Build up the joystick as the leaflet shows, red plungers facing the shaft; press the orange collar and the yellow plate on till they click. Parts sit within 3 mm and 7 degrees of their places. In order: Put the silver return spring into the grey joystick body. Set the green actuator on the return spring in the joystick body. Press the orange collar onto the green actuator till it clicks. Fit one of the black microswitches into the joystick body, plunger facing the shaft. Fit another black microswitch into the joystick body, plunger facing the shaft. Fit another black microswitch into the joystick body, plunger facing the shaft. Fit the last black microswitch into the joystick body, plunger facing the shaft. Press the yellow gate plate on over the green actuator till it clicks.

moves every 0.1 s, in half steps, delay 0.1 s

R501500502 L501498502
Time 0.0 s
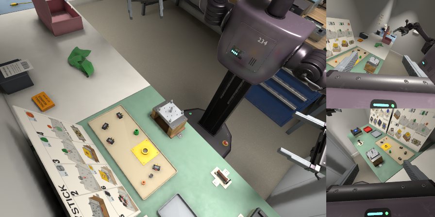C553 R502602440517550415401510487110e554592542 L604601319416507554550472582110e712618342

B500498506
B500494521
B499489538
B499485549
B499485549
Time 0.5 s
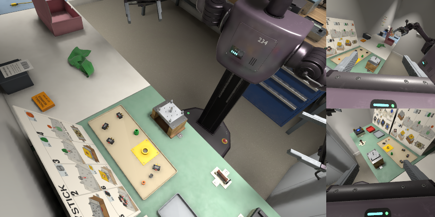C553 R500602431524550417403510479110e547592539 L612601319412507547543471585110e716618349

B500488539
R501498502 L501500502 B500494521
hold
hold
hold
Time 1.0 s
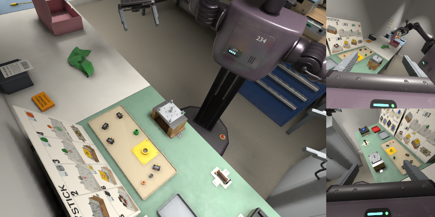C553 R499602422532550419405510469110e532592532 L621601322408507538535471589110e723618364

hold
hold
hold
hold
hold
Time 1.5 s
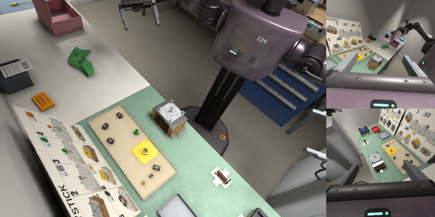C553 R499602422531550419405510469110e533592532 L621601321408507538535472589110e723618363

R504510484503502501500
R509522463504506502500
R512538437507510505500
R517552417510514506500
R518560404513516506500
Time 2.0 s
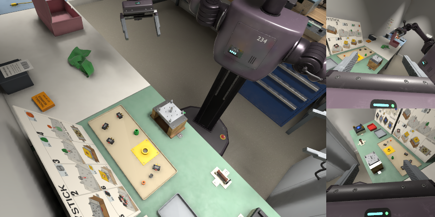C553 R501609412526554420404509475110e529592530 L621601322408507538535472589110e723618363

R518562399515516505460
R518564399515516505460
R518564399513516506460
R520564398512516505500
R521562400514516504460
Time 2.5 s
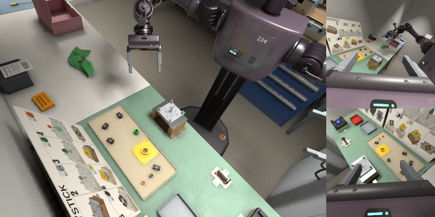C553 R505627383511565425401507491087e509596511 L621601321408507538535471589110e723618363

R519564401514516504460e444540366
R518564399514516504460e459536362
R518562399515516505466e474530355
R521564400515516503500
R519564401515516503500
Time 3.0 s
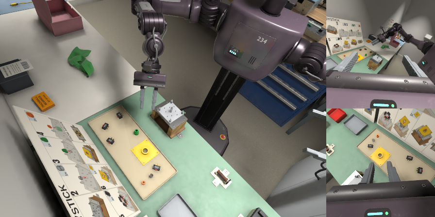C553 R511645355499575434400504506025e495606475 L621601321408507538535471589110e723618363

R520564403515516503500
R520564403513516502500
R518564404513516502500
R517564405514516501500
R517562409513514499500
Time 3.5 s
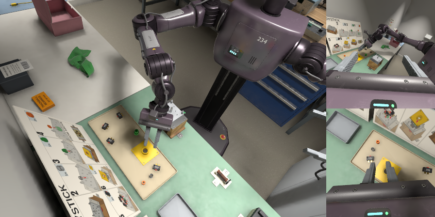C553 R516663327490584446402502521025e501612439 L621601321408507538535471589110e723618364

R516554424511512498500
R512544440507510500500
R506534462504508500500
R502526480503504501500
R500514493
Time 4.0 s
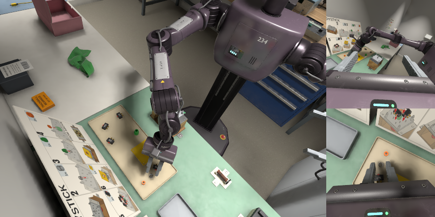C553 R519676309486588455405500530025e517613415 L622601321408507538535471589110e723618364

hold
hold
hold
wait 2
R499498505
R499496505
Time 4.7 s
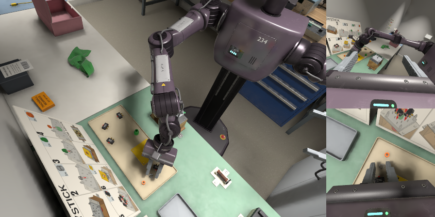C553 R519678309485588455405500530025e519613414 L621601321408507538535472589110e723618364

hold
hold
hold
R499512503
R498526501
R498528501
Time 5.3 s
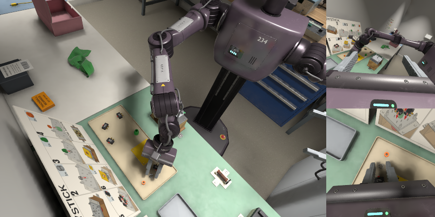C553 R519679309485588455405500530025e518613414 L622601321408507538535472589110e723618364

R499522503
R500512504499502498500
hold
R499498503500500500500
R501498502500500500485
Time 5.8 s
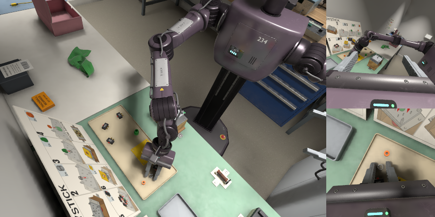C553 R519684309486588455405500531025e519616414 L621601321408507538535472589110e723618364

R501498502500500500500
hold
hold
hold
hold
R502482511500500500497
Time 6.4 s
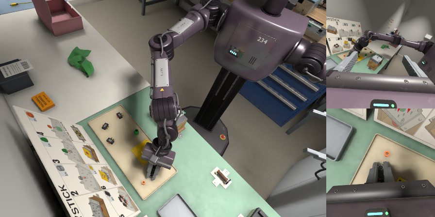C553 R519684308486588455405500531012e519616414 L621601321408507538535472589110e723618364

R504466523
R511454547
R518448575
R522446591500502500500
R525444599e456478556
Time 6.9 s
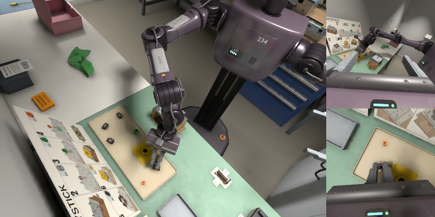C553 R522673320485588455405500531012e512614421 L621601321408507538535472589110e723618364

R526446601e456448556
R524448602502502499500e459422556
R525452603e468416557 Le498498497
R526454605502502499500e477418560
R525458603e486420559
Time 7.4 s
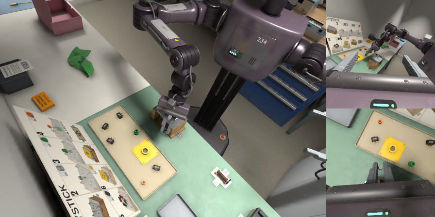C553 R529658347484588455405500532012e500599438 L622601321408507538535472589110e723619363

R524464597502502499500e491426561
R521474585e498440552
R518486571e502454543
R511502547e501478525
R505514525
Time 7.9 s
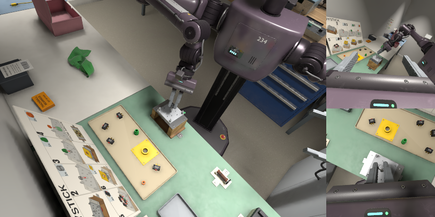C553 R535652370484588455406500533012e498581454 L622601321408507538535472589110e723619363

R503512512
hold
hold
hold
R499500503
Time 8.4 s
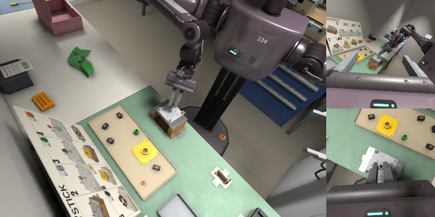C553 R536653372484588456406500534012e498581456 L621601321408507538535471589110e723618363

R500502500
R500506500
R499508503
R499508503
R499508503
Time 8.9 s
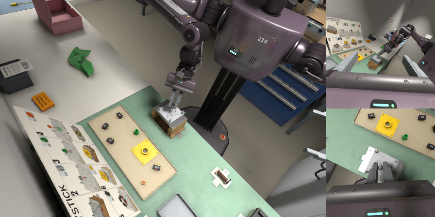C553 R536655371484588456406500533012e498582455 L621601321408507538535471589110e723619363

R499510503
R500510504
R500510504
R501510502
R499510503
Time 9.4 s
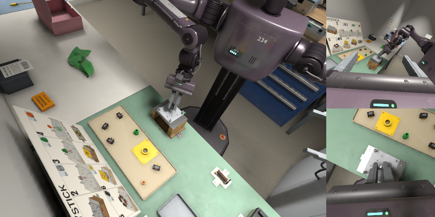C553 R536658372484588456406500534012e497583455 L621601321408507538535472589110e723618363

R499508503
R499508503
R499510503
R500510504
R499508503
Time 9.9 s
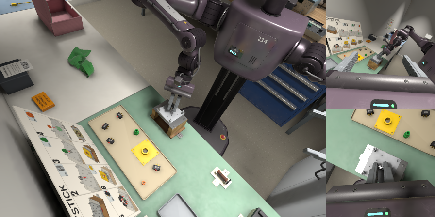C553 R536661372484588456406500534012e497585454 L621601321408507538535472589110e723619363

R501508502
R501510502
R499508503
hold
hold
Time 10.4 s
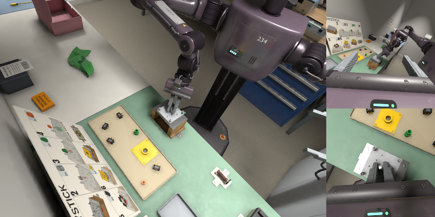C553 R536663371484588456406500533012e497586454 L621601321408507538535471589110e723619363

R500498504500502500506
hold
hold
hold
hold
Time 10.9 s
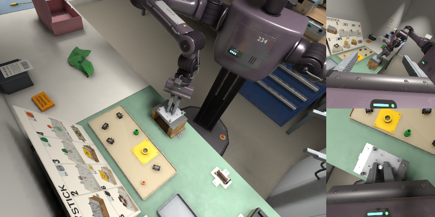C553 R536663372484588456406500534018e497586454 L621601321408507538535471589110e723619363

hold
R498494501
R498464501
R493440500500500500515
R463468484500506500500e502486508
R427510466502512499500e498508504
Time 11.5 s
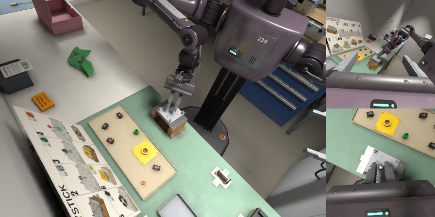C553 R535656371484588456406500534018e497583455 L621601321408507538535471589110e723619363

R410536455502514499500e497518495
R408546456502516499500
R415550461502514499500
R424548465500512500500
R437542471498512501500
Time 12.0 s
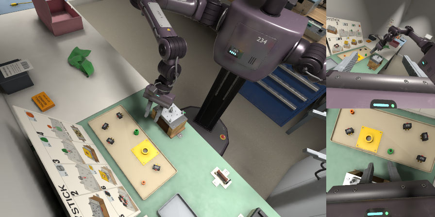C553 R513665360480590460411500546033e497587453 L621601321408507538535471589110e723619363

R453536479500510500500
R470532487
R483526494
R495514499498502501500
hold
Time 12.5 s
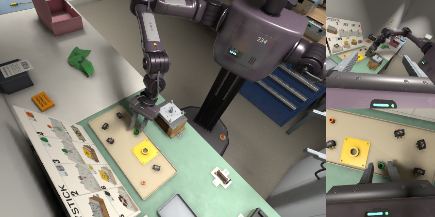C553 R501675354477590462415500552033e497592449 L621601321408507538535471589110e723619363

hold
hold
R499510503
R499522503
R501528502
